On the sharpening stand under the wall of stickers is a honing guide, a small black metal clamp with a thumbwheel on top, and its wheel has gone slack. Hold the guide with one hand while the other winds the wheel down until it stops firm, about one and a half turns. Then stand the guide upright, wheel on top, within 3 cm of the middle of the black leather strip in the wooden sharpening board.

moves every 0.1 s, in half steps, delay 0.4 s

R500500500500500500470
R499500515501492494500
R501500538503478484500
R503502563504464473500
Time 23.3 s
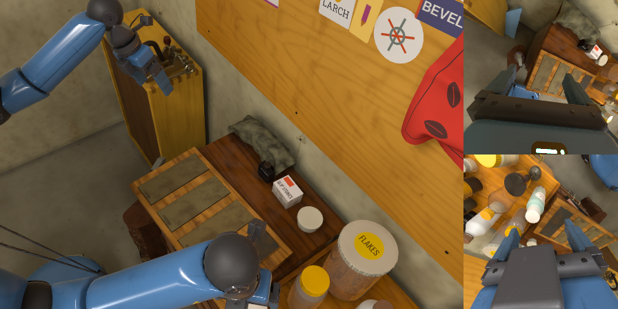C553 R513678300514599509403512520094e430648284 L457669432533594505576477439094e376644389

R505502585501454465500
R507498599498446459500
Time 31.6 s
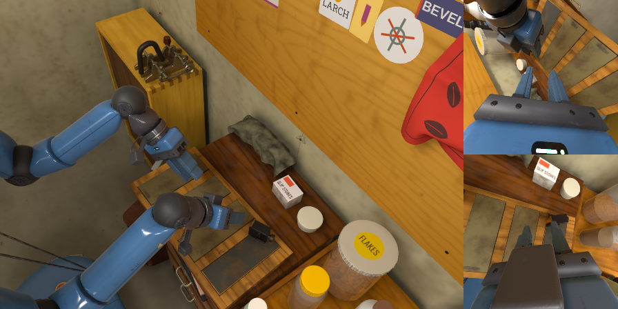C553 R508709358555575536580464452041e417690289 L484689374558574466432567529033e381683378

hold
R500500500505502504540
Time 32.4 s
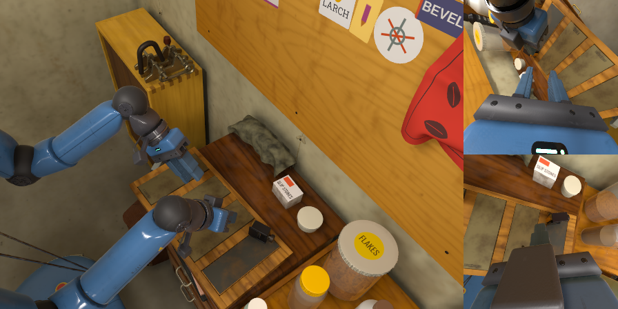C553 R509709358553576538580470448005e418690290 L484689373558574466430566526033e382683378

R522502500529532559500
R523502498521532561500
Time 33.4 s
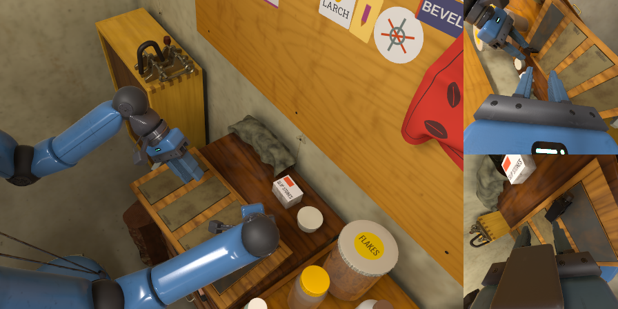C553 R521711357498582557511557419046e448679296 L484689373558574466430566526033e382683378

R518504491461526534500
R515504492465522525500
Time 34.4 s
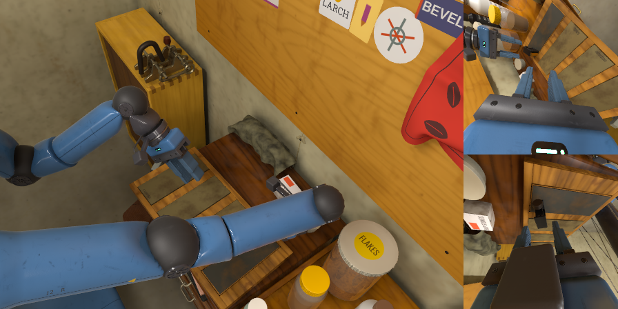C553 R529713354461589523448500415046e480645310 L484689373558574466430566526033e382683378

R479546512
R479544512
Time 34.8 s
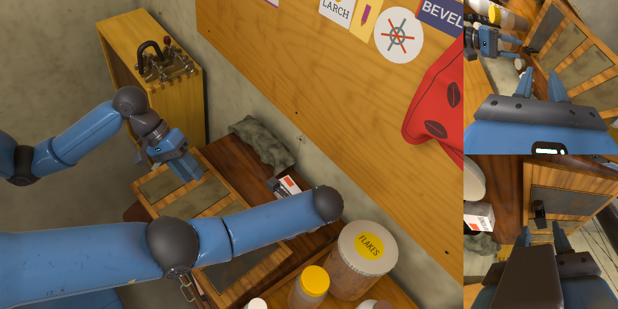C553 R529714354461589524448500415046e479645310 L484689373558574466430566526033e382683378

R496510503500500500460
R499502502501500498460
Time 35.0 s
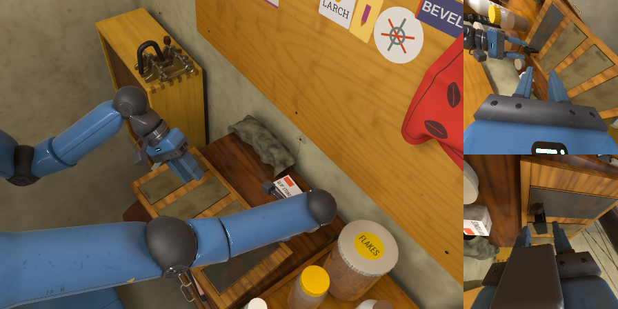C553 R527719355461589524448500415046e478646311 L484689373558574466430566526033e382683378

hold
R498500499500500500468
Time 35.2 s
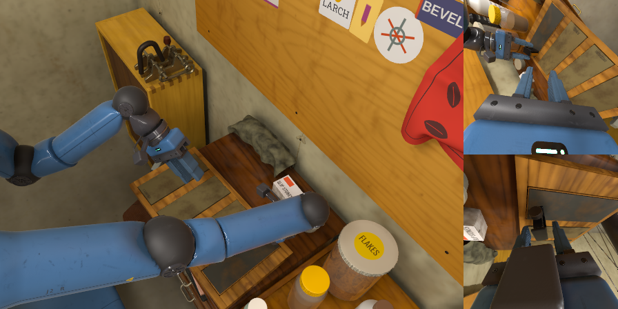C553 R524724356461589524448500414046e478647312 L485689373558574466430566526033e382683378

hold
R500498500
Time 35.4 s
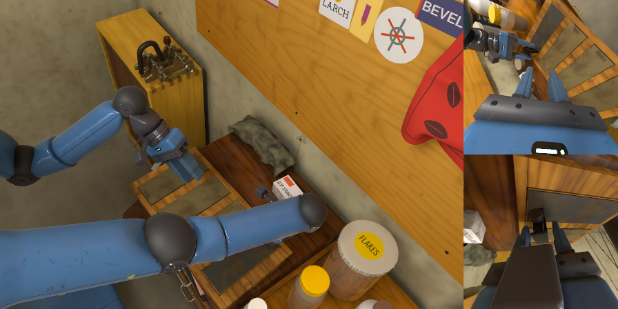C553 R524725357461589524448500414046e478645312 L485689373558574466430566526033e382683378

R495484497501500498500 L500500496496496503500
R489470495506498496500 L502500492493494505500
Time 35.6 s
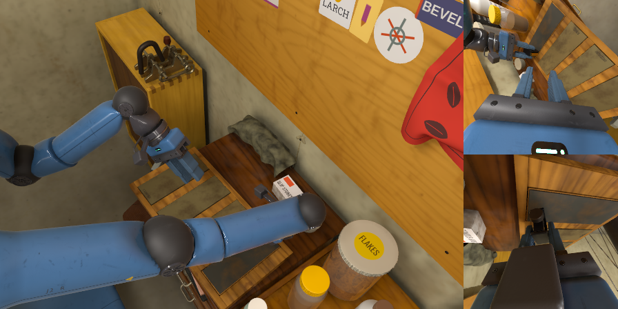C553 R524725357461589524448500414030e477647312 L485689373558574466430566526033e382683378

R484472492517490488500 L503500488488490507500
R484476492527482480500 L503498484483486512500
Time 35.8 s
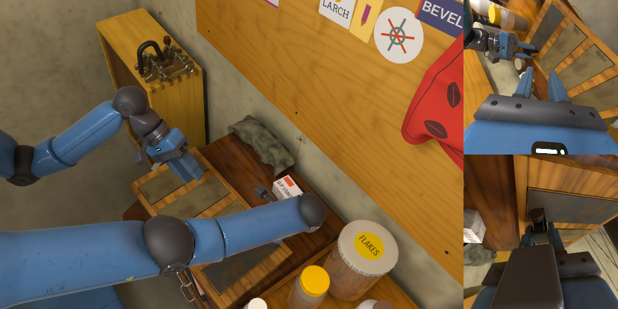C553 R524725357461589524448500414030e477647312 L484689373558574466430566526033e382683378

R478480490535476475500 L506498478479484516500
R475480488536474466500 L508500475475480519500
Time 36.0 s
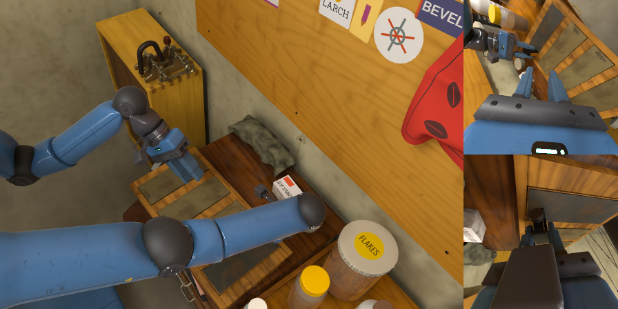C553 R524724357462589524448501414030e475650311 L485689373557574466429566524033e382683378

R474482485534472461500 L509500473473478520500
R473482482532470458500 L510498471473476523500
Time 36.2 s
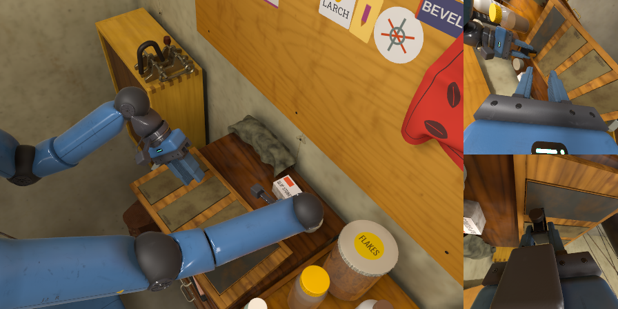C553 R522721356465589528451508413030e470659308 L485689372557574464426565519033e383683378

R472482480527470453500 L510498471475476524500
R472482480521470448500 L510498471475476524500
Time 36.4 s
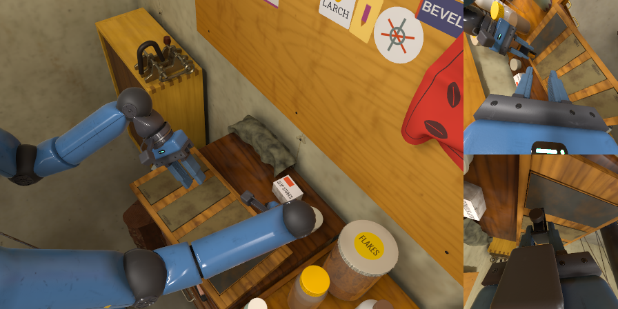C553 R520719355471588536460524411030e463667304 L486689369554575462422561509033e384682378

R471482477515470445500 L509496473474476525500
R472484475509470444500 L509496473476478526500
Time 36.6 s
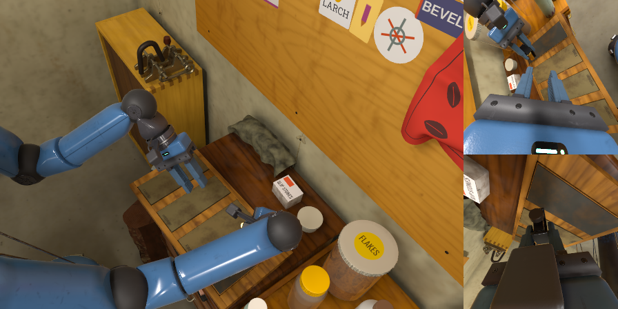C553 R517716352482586547479544413030e451678296 L487689366551575458416553493033e387681377

R473486473500470445500 L510496471478478527500
R472486471494470444500 L511496472478476527500
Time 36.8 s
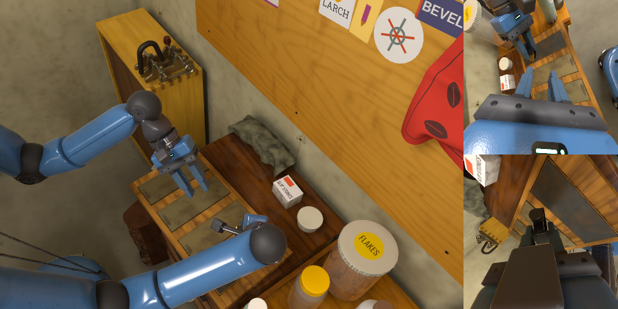C553 R514715351490584553493552415030e446681294 L488689363549575456413546483033e388680377

R473488469488470443500 L510498474480476528500
R475490468482470445500 L509498473482476529500
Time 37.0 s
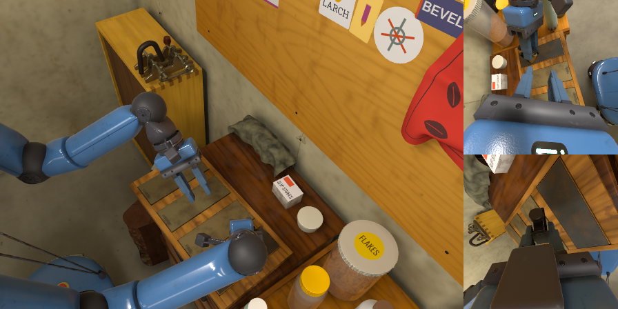C553 R511713348501582557514557419030e437685291 L489689360546575453411536471033e391679377

R477490469477470447500 L510496471482476529500
R478490467472470448500 L510498471483476530500
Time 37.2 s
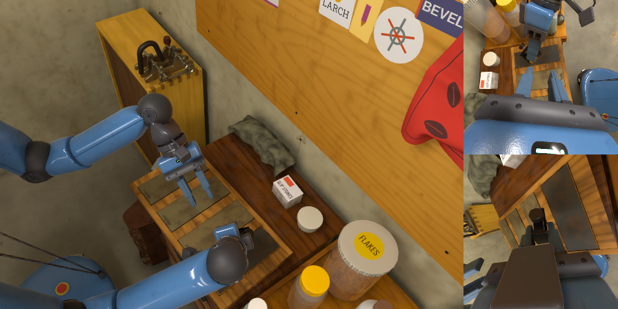C553 R508711345512580559535552422030e428688288 L490689357542576450411523461033e394677377

R479490465468470451500 L510498471485476531500
R482492464465468452500 L507500472485476531500
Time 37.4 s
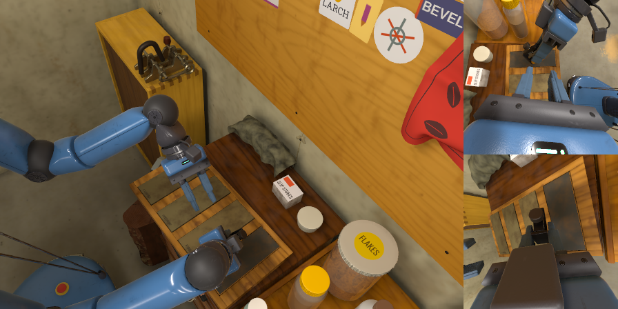C553 R505710342523579557554539425030e420690285 L492689354538576448413510451033e396676376

R487492467466470457500 L507502472487476531500
R492494470466476464500 L507506472489476532500
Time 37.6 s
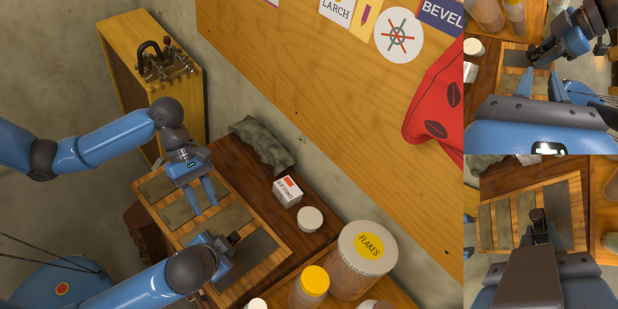C553 R503709338532578554569520430030e412691283 L493688351535576446418497443033e399674375

R494496475472480471500 L506508474490478529500
R495496482479484479500 L502512479491480527500
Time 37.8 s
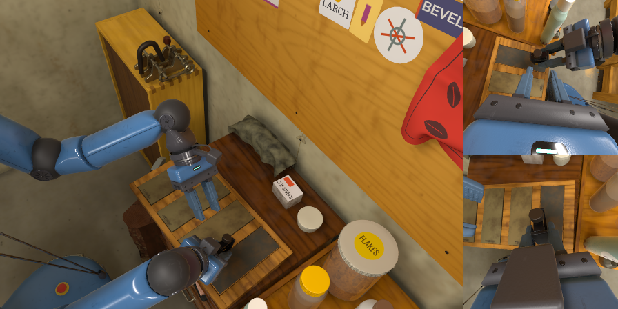C553 R500708334541577549578498437030e406691281 L494688348531577444425484436033e401672375

R498496490488492488500 L500510482493482523500
R500498496 L498510486495486520500
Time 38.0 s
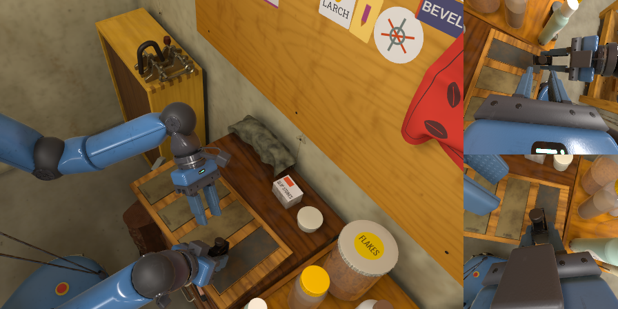C553 R499707330549576544582476449030e400691278 L495689345527577443434472431033e404670374

L498506490498492513500
R500498500500500500500 L499502497
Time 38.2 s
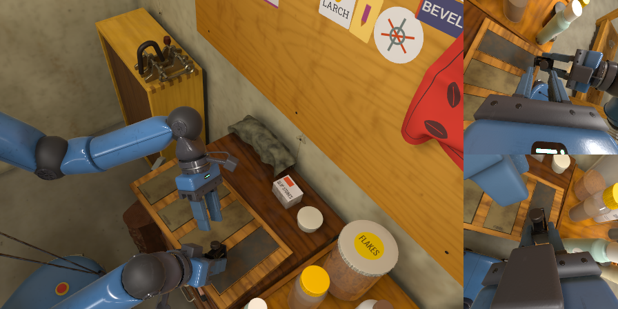C553 R498707328554574539583461459030e396691277 L495690342523578442444462427033e406668373

hold
hold
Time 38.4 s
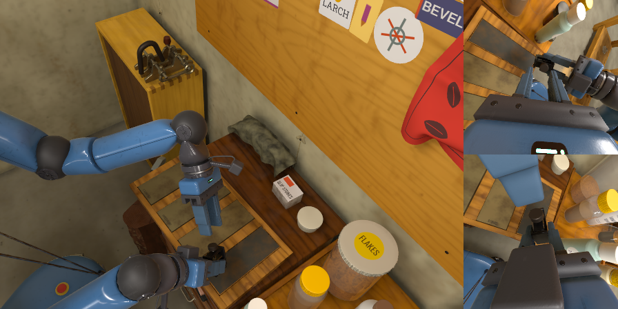C553 R498707326557573538582455464030e395690276 L495691340519578441453455424033e407667372

hold
hold
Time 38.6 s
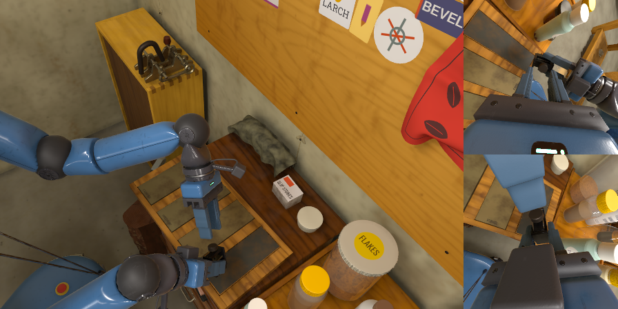C553 R498707326557573537582455464030e395690276 L495692338517579441458451423033e408666371

L502516483500498500497
L502530468
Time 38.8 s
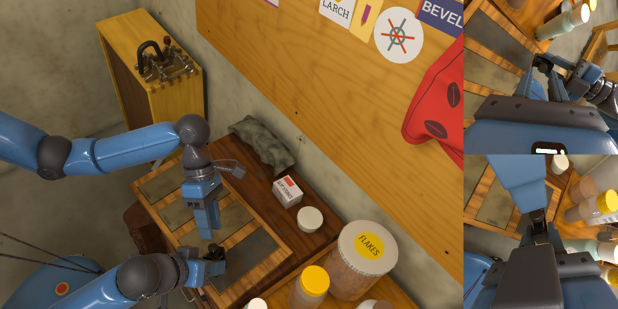C553 R498707326557573537582455464030e395690276 L495692338517579441458451423033e408666371

L504532469499498502500
L504524478
L502514487
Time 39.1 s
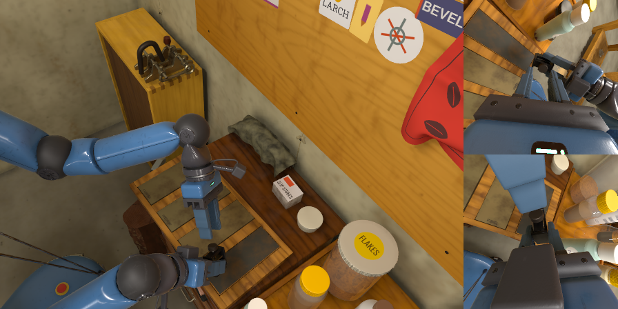C553 R498707326557573537582455464030e395690276 L495692339517579441458451423033e408666371

hold
hold
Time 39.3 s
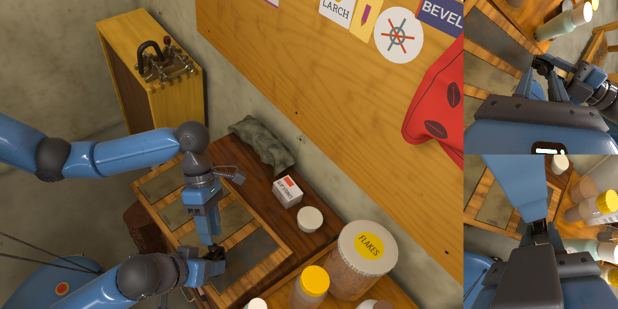C553 R498707326557573537582455464030e395690276 L496695335517579441459451423033e407667370

L500498500500500500470
L500500500
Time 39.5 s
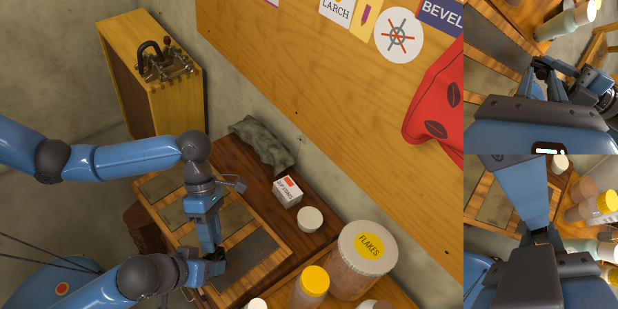C553 R498707326557573537582455464030e395690276 L496698332517579441460451423030e408667369

hold
hold
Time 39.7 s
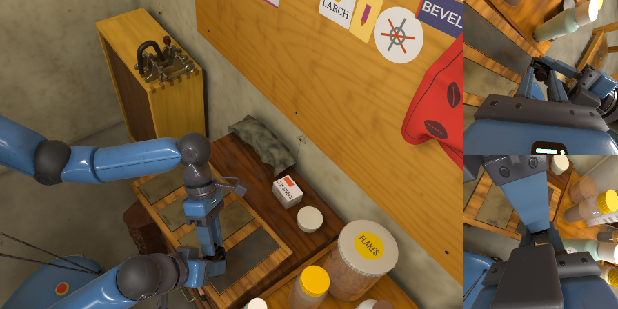C553 R498707326557573537582455464030e395690276 L496699332517579441460451423030e407667369

L499498502500506496500
L499498502507536472500
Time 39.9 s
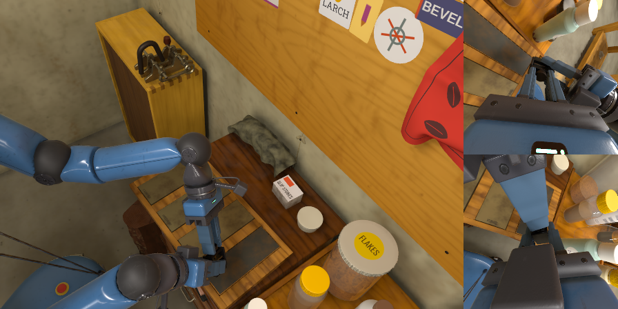C553 R498707326557573537582455464030e395690276 L496699332517579441460451423021e408667369

L500498500515568447500
L500500500517582437500
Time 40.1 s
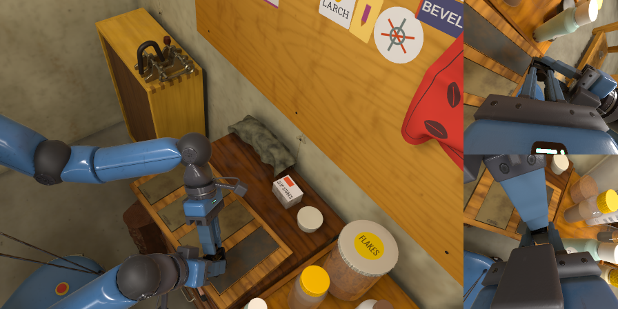C553 R498707326557573537582455464030e395690276 L496699332517579441460451423021e408667369

L500500500518586435500
L500498500518586435500
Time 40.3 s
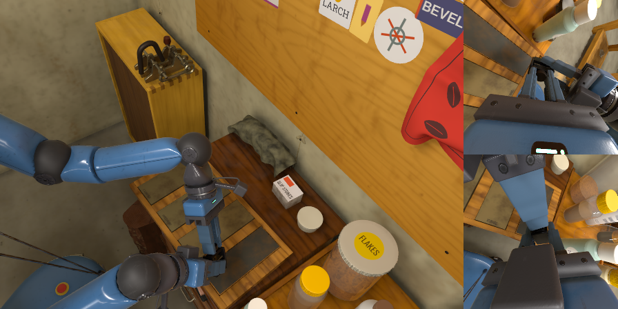C553 R498707326557573537582455464030e395690276 L496699332517579440454453425021e408667369

L499498502519586434500
L497498501519586434500
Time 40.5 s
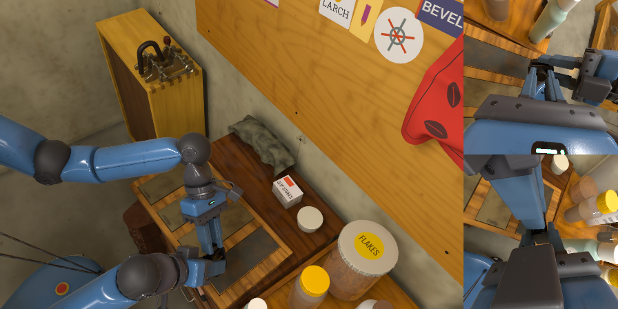C553 R498707326557573537582455464030e395690276 L496699332517578440419477446021e407667369

L498500499520586436500
L498500499520586436500
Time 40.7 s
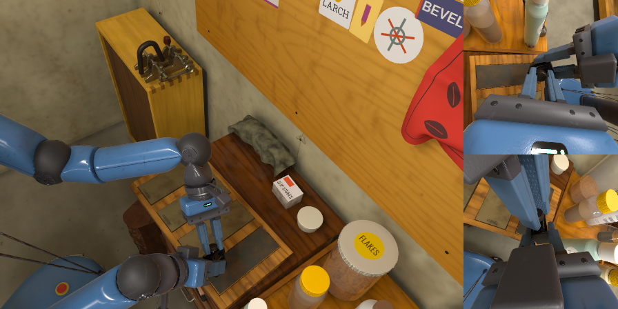C553 R498707326557573537582455464030e395690276 L496699332517578440406496467021e407667369

L500498500520586436500
L499498502520586436500
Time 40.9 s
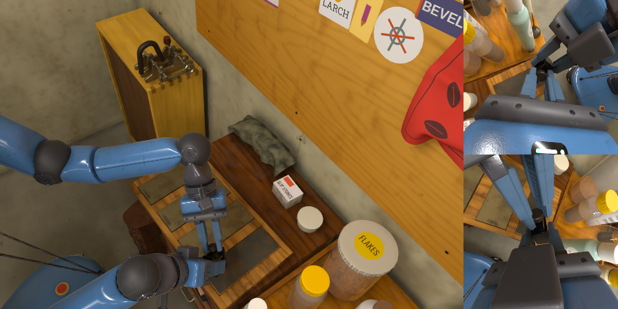C553 R498707326557573538582455464030e395690276 L496699332518578440402522500021e407667369

L497498501520586436500
L497500501518586435500
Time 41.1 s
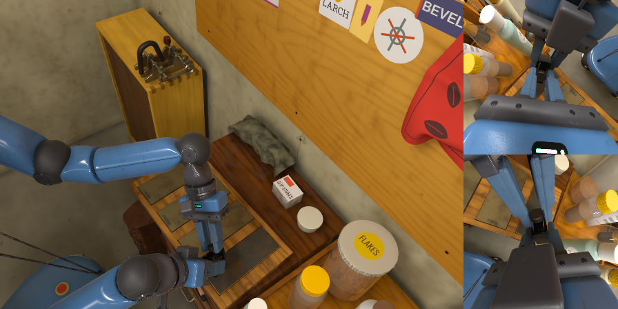C553 R498707326557573538582455464030e395690276 L496699332518578441416543532021e407667369

L497500501518586435500
L499500502520586436500
